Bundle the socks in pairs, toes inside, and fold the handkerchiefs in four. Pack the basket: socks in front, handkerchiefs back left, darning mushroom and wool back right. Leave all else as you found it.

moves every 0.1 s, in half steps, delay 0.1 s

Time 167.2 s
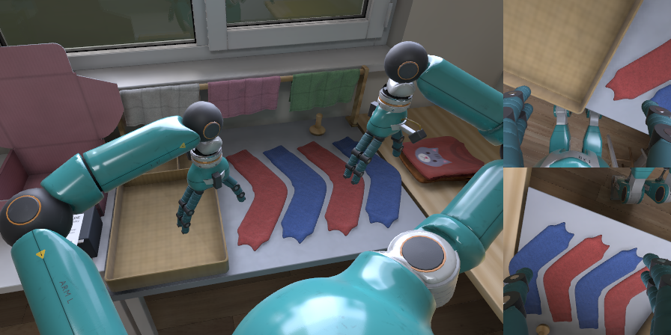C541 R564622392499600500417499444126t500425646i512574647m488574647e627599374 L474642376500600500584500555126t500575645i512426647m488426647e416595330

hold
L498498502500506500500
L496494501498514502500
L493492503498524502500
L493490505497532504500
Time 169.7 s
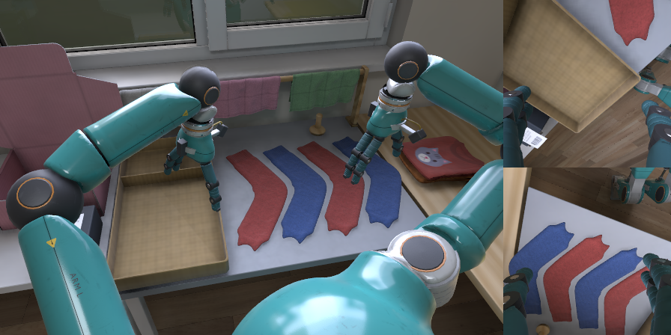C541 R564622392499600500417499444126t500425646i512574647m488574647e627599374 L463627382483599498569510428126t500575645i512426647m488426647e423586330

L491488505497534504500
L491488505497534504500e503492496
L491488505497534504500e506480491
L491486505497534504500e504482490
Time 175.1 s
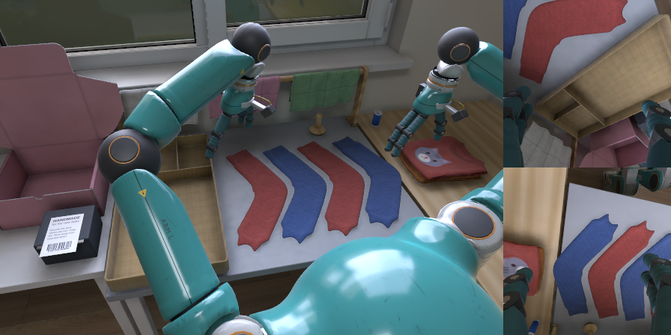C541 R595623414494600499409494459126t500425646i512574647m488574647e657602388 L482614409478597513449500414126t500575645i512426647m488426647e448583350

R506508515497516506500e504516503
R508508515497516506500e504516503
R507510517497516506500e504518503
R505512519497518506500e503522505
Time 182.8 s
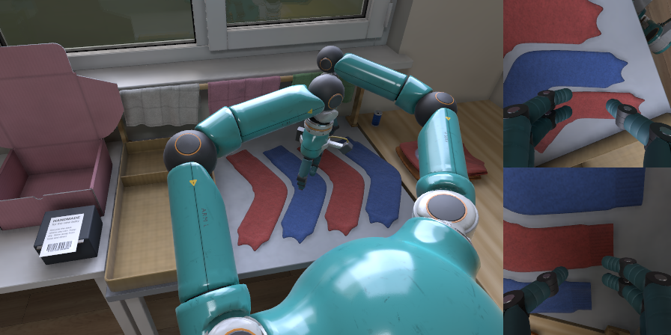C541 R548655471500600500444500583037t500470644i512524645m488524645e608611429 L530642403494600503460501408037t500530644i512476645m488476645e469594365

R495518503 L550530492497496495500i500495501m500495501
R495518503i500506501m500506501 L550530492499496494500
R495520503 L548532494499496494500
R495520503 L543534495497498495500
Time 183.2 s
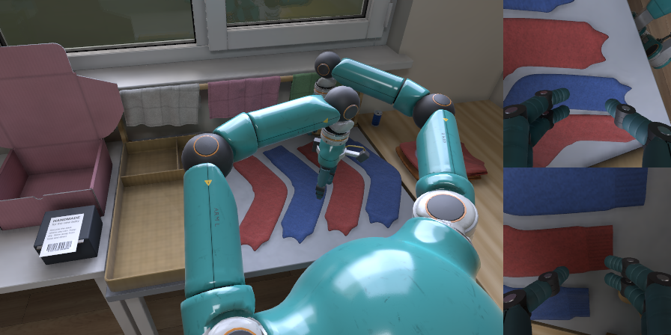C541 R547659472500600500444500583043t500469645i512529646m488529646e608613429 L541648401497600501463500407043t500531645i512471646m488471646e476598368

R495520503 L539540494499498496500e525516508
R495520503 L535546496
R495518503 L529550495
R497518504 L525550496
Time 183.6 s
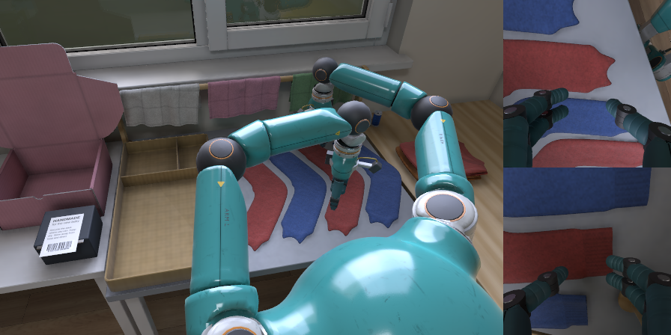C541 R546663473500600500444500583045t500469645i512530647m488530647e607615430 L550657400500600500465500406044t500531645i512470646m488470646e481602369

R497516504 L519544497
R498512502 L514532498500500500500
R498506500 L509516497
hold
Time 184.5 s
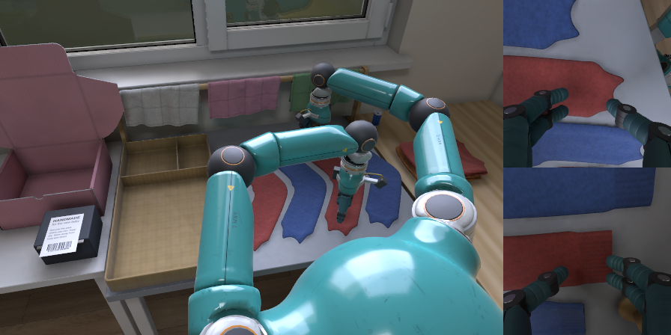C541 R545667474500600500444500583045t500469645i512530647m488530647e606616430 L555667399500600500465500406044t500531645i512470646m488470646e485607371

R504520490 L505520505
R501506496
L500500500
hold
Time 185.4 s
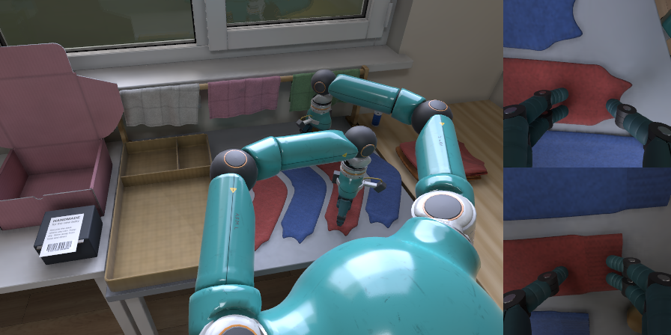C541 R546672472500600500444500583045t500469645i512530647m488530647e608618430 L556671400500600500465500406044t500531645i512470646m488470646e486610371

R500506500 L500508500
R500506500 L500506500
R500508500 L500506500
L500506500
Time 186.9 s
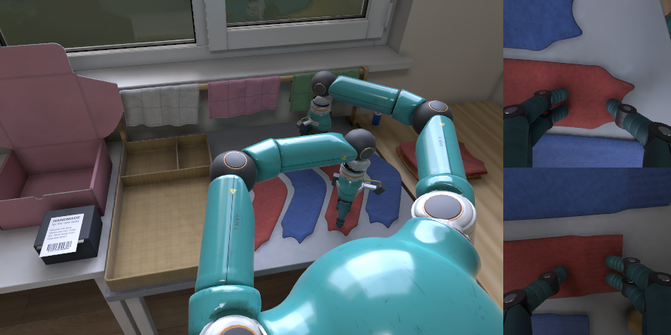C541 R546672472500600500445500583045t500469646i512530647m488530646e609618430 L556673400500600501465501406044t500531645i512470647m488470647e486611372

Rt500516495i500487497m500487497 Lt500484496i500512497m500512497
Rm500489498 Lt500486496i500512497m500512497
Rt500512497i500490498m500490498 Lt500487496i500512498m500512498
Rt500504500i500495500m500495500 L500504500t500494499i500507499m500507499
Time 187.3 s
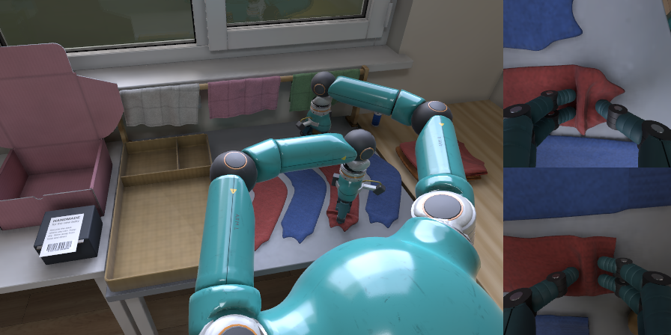C541 R546673472500600500444500583019t500483641i512519644m488519644e609618430 L556673400500600500465500406019t500517642i512480644m488481644e486611372

R500504500t500500502i500499501m500499501 L500504500t500500501i500503501m500503501
R500506500t500497503i500501502 L500504500t500503503i500500502m500499502
Rt500497502m500502502 Lt500504503i500498502
Rt500497502i500502502 L498506500t500503502i500498502m500498502
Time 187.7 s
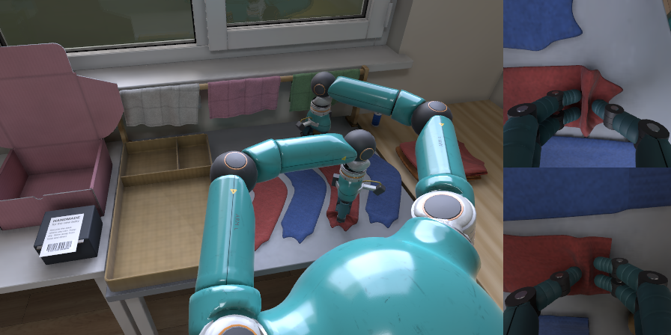C541 R546673472500600500445500583014t500485643i512516644m488516644e608618430 L556673400500600500465500406012t500515642i512485644m488485644e486611372

Lt500503502m500497502
Rt500495502i500505502m500505502 L500508500t500506502i500495502m500495502
Rt500492502i500507502m500507502 L500508500t500509502i500492502m500492502
Rt500492502i500508502m500508502 L500506500t500509502m500491502
Rt500492502i500508502m500508502 Lt500509502i500491502m500491502
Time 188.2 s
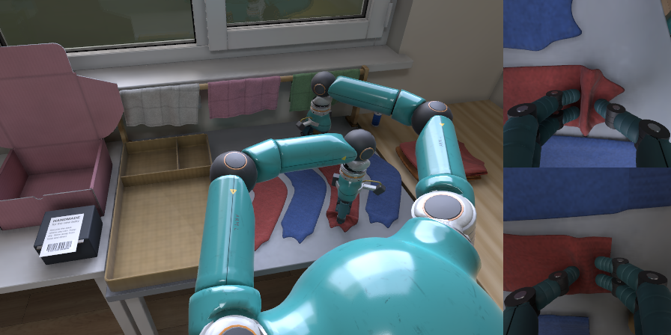C541 R546673471500600500445500583020t500481644i512518645m488518645e609618430 L556673400500600500465500406019t500519644i512483645m488483645e486611372

Rt500493501i500508502m500508501 Lt500508502i500492502m500491502
R502508500t500493501i500508502m500507501 Lt500507502i500492502m500492502
Rt500493501m500507501 L500506502t500506502i500493502m500493502
R500506502t500501500i500501501m500500501 Lt500499500i500500501m500500501
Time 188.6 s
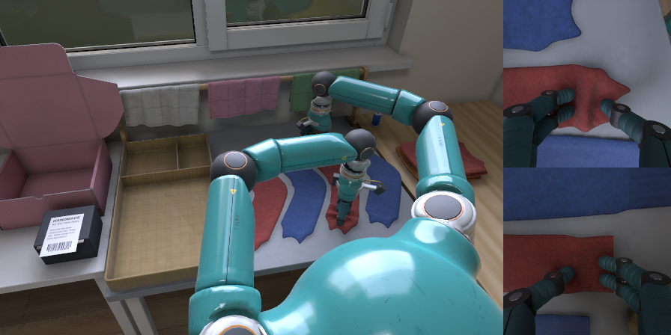C541 R546673471500600500444500583029t500476645i512522646m488523646e609618430 L556673399500600500465500406031t500525645i512477646m488477646e486611372

Rt500509498i500495499m500494499 Lt500490497i500508498m500508498
R500508502t500517495i500489497m500488497 Lt500482494i500514496m500514496
Rt500520492i500486495m500485495 L498506500t500481493i500515495m500515495
Rt500518492i500486495m500485495 Lt500482492i500515495m500515495
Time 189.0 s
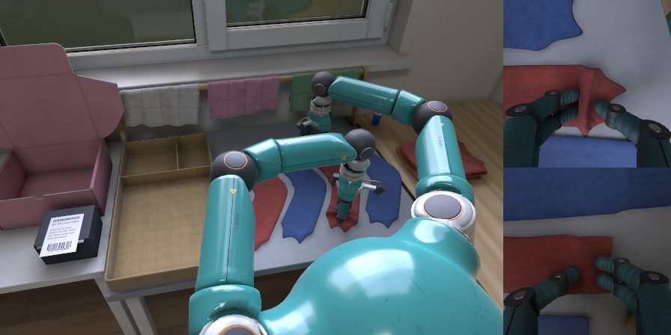C541 R546673472500600500444500583012t500486642i512515644m488516644e608618430 L556673400500600500465500406012t500514642i512485644m488485644e486611372

Rt500509497i500492498m500491498 L500502500t500491497i500509498m500509498
R500502500t500500502i500498501m500498501 L500504500t500499502i500503501m500503501
R500504500t500497503i500501502m500501502 L500504500t500503503i500500502m500500502
R500506500t500496503i500502502m500502502 L500506500t500503503i500499502m500499502
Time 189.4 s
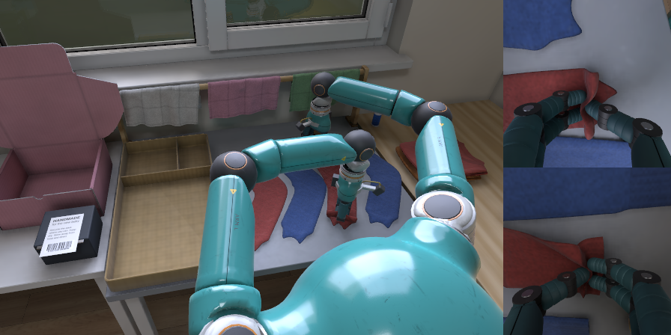C541 R546673472500600500444500583000t500494640i512508642m488509643e608618430 L555674400500600500465500406000t500507641i512491643m488491643e486611372

Rt500496503i500503503m500503502 Lt500503503i500498502m500498502
Rt500496503i500504503 Lt500503502
R500508500t500496502m500504502 Lt500504502i500497502m500497502
Rt500496502 Lm500497502
Rt500494502i500506502m500505502 L500506500t500506502i500495502m500495502
Rt500493502i500508502m500506502 Lt500508502i500493502m500493502
R502508502t500492502m500507502 Lt500508502i500492502m500492502
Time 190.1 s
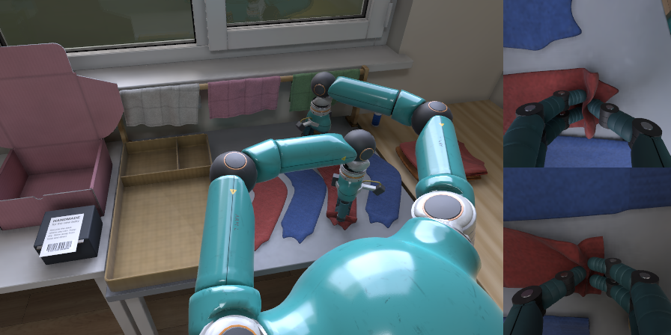C541 R546673471500600500445500583003t500490643i512509644m488510644e609618430 L555673400500600500465500406002t500510643i512491644m488491644e486611372

R502508502t500492503i500508503m500507503 Lt500508502i500492502m500492502
Rt500493502i500507503m500507502 Lt500507502i500492502m500492502
R500508500t500499501i500503502m500502501 L500506502t500501501i500499501m500499501
Rt500507498i500497499m500496499 Lt500494498i500505499m500505499
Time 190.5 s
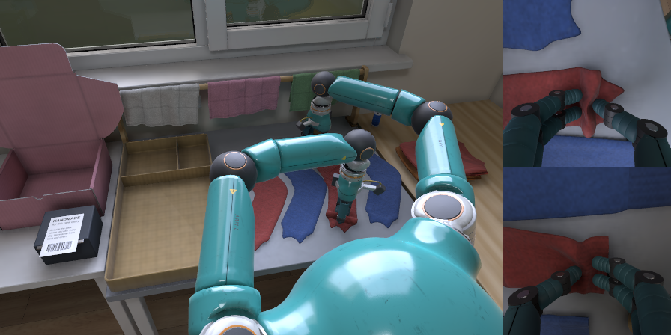C541 R546673472500600500444500583013t500484645i512514645m488514646e608618430 L556673399500600500465500406013t500516644i512486645m488486645e486611372

Rt500513495i500492497m500491497 Lt500486495i500511497m500511497
R500508500t500515494i500490497m500489497 Lt500481492i500514495m500514495
Rt500517491i500487495m500486495 L500504500t500481490i500516493m500515493
Rt500513494 Lt500486493i500512495m500512495
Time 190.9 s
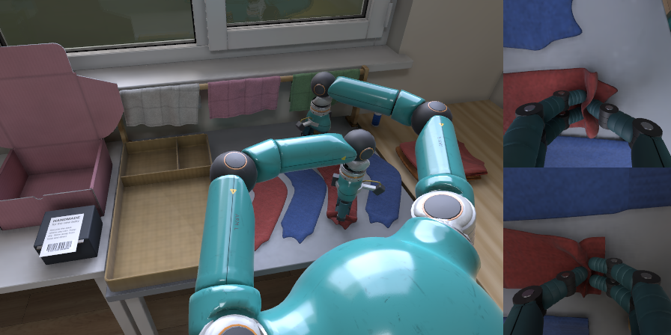C541 R546673472500600500444500583000t500493641i512508643m488509644e608618430 L556674400500600500465500406000t500507641i512492644m488492644e486611372

R502504500t500510495i500493498m500491497 L500504500t500489495i500510496m500510496
R502506500t500508497i500495499m500493498 L500506500t500492497i500507498m500508498
Rt500506498i500496500m500495499 Lt500493497i500506498m500506498
Rt500504499i500498500m500496499 Lt500495498i500505499m500505499
R502508500t500510496i500493498m500492497 Lt500488494i500510496m500510496
Lt500487494i500511496m500511496
Rt500517490i500487494m500485493 Lt500479488i500517492m500518492
Rt500523485i500482491m500480490 Lt500477486i500519490m500519490
Rt500524484i500481490 Li500520490m500520490
Rm500479490 Lt500477485
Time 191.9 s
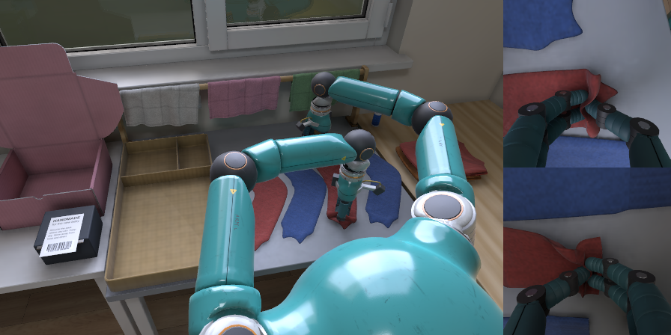C541 R546673472500600500444500583000t500495642i512505644m488508644e609618430 L556674400500600500465501406000t500506642i512493644m488493644e486611372

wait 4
R500490500 L498488500
R500472498 L498470500
R498452498 L498452502
R497440495 L493442503
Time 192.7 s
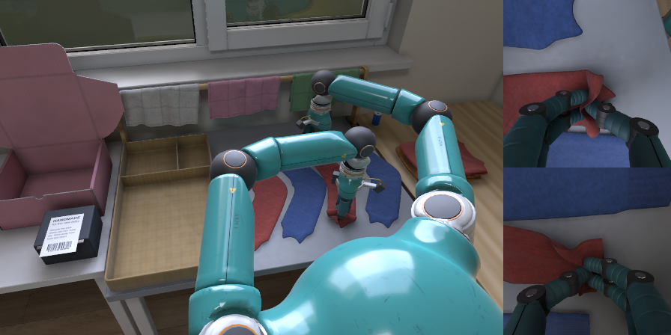C541 R546671471500600500444500583000t500495642i512504643m488507645e608618430 L555671400500600500465500406000t500506642i512494644m488493644e486610371

R487444494 L484444501
R473452491 L472452497
R459462489 L460460495
R451468488 L452466494
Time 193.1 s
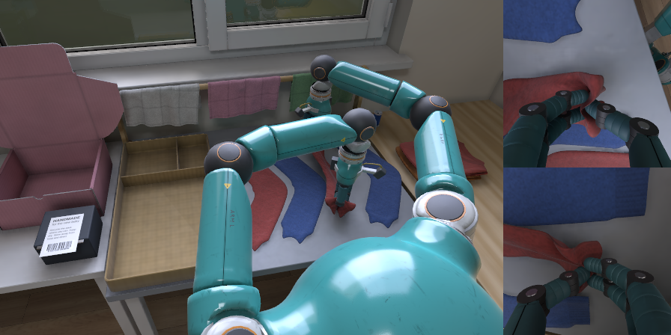C541 R543659470500600500444500583000t500495642i512504643m488507645e605614430 L552659400500600500465500406000t500506642i512494644m488493644e483604370

R445472487 L446472493
R445476487 L445476491
R443486488e451490504 L443484490
R441494488e451492502 L441492490
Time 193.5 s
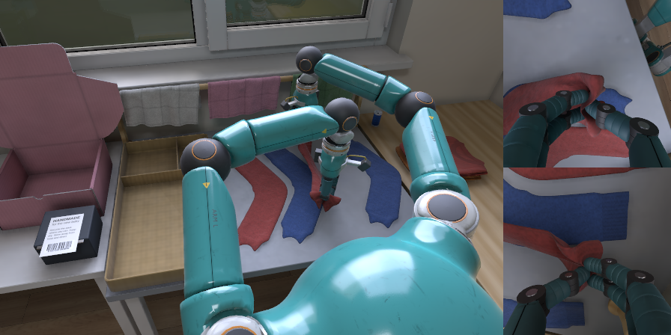C541 R532652467500600500444500583000t500495642i512504643m488507645e596612432 L541652398500600500465500407000t500506642i512494644m488493644e472601368

R440498486e449496502 L439498490
R438500485e447496499 L437502489
R438500485502502500500e450498498 L439500490
R440500486 L441500490
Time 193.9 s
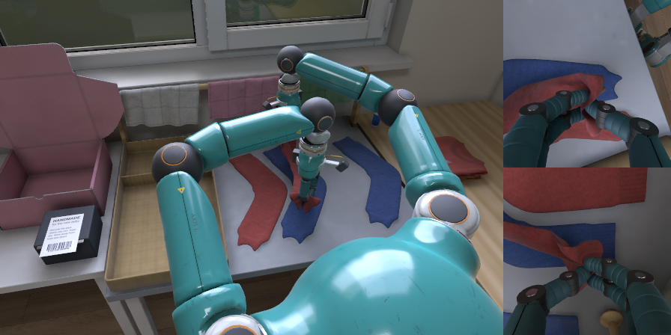C541 R519652464500600499444501583000t500495642i512504643m488507645e584611432 L527651396500600500465500407000t500506642i512494644m488493644e460601364

R451500490 L451500492
R464500494 L463500494
R482500497 L482500497
hold
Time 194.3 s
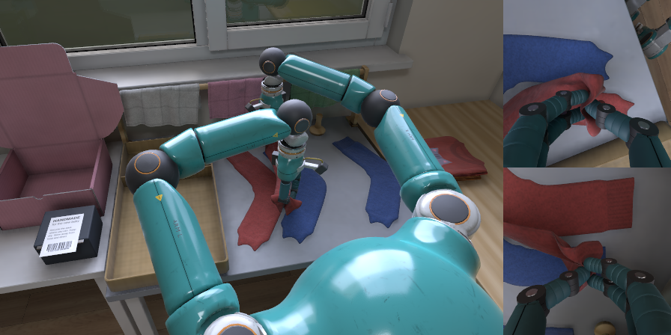C541 R508652462500600500445500584000t500495642i512504643m488507645e574611431 L516651394500600500465500406000t500506642i512494644m488493644e450602360

R500500500 L500500500
hold
hold
hold
hold
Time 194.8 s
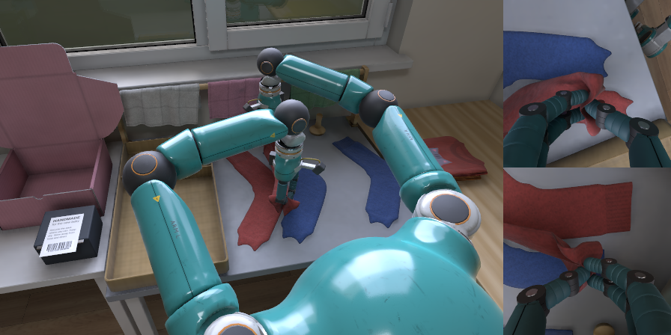C541 R507652461500600500445500583000t500495642i512504643m488507645e574611431 L516651394500600500465500406000t500506642i512494644m488493644e449602360

R498510500 L498510500
R496520497 L496522499e498502500
R490528496 L492528501e492510499
R487530496 L488528500e486518498
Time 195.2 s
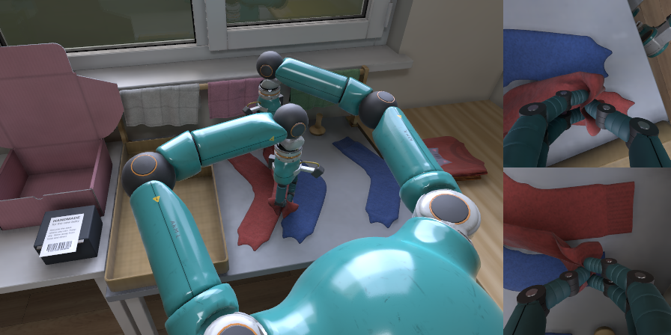C541 R507654461500600500445500584000t500495642i512504643m488507645e574612431 L515654394500600500465500407000t500506642i512494644m488493644e449602360

R481528495 L478528498e479516492
R475522494 L472522497
R471518493 L470518495
R469516493 L469516493
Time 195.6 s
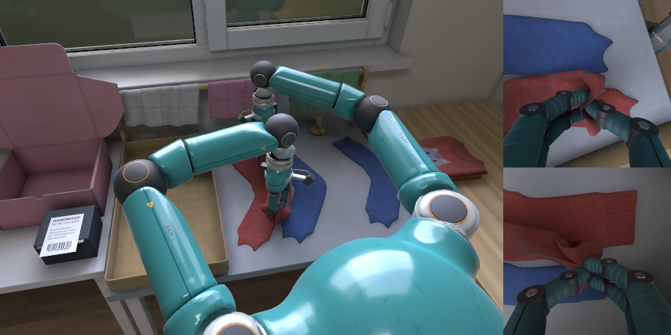C541 R502660460500600500445500584000t500495642i512504643m488507645e571615431 L510660394500600500464500407000t500506642i512494644m488493644e445605359

R468518495 L469518493
R468520495 L468522495
R472524495 L472524495
R474526496 L475526494
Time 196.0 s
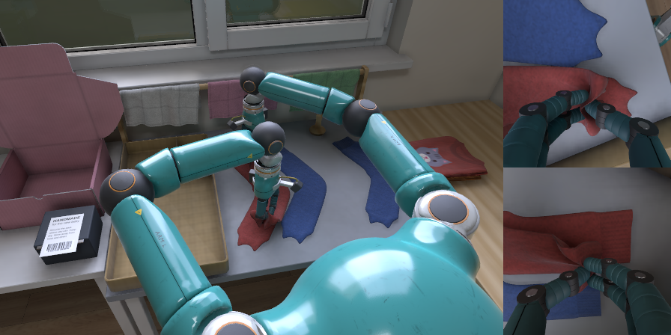C541 R495664459500600500445500584000t500495642i512504643m488507645e564617430 L503664393500600500465500406000t500506642i512494644m488493644e439608355

R475526494 L474526496
R477524494 L476526496
R480520497 L481522495
R484516497 L484516497
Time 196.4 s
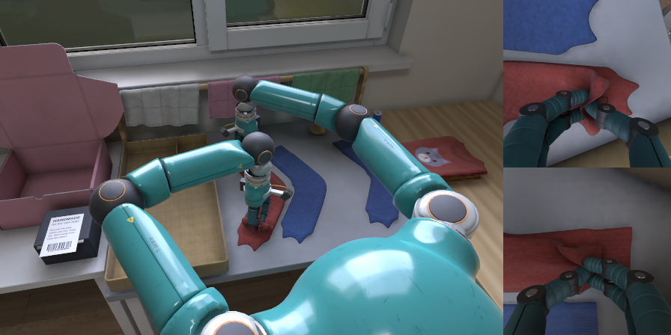C541 R490669457500600500445500584000t500495642i512504643m488507645e559620429 L498670392500600500465500406000t500506642i512494644m488493644e435612353

R492508499 L492508499
R498502500500498500500
R500500500
hold
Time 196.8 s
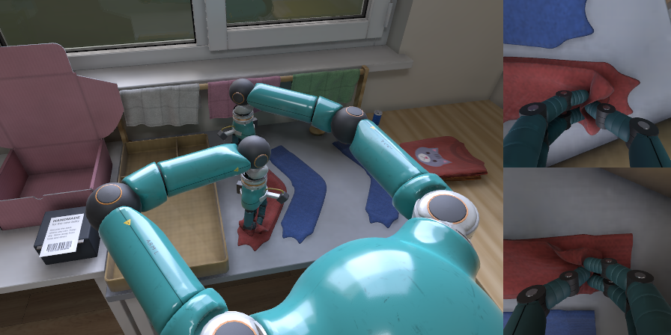C541 R488671457500600500444500583000t500495642i512504643m488507645e557621428 L497671391500600500465500407000t500506642i512494644m488493644e433613352

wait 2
R498500502t500521487i500485493m500482491 L498502498t500479487i500517491m500518491
R497500504t500509495i500495498m500492496 L499502496t500491496i500507497m500508497
R497500504t500494502i500507502m500504501 L499500496t500505502i500495501m500495501
R497502504t500489503i500511503m500508502 L499500496t500511503i500490502m500491502
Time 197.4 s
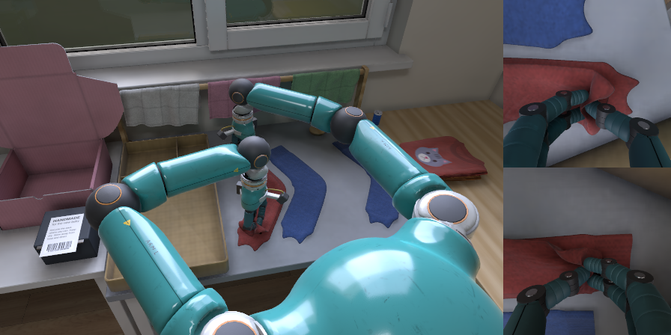C541 R488671457500600500444500583000t500495642i512504644m488507645e556621428 L497671391500600500465500407000t500506642i512494644m488493644e433613351

R497502504t500484503i500516503m500513502 Lt500515503i500487502m500487502
R497500506t500490502i500510502m500508501 L498502498t500511503i500491502m500492502
Rt500492501i500508501m500508501 L499500496t500507501i500493501m500493501
R497500504 L497500495t500504500i500496500m500496500
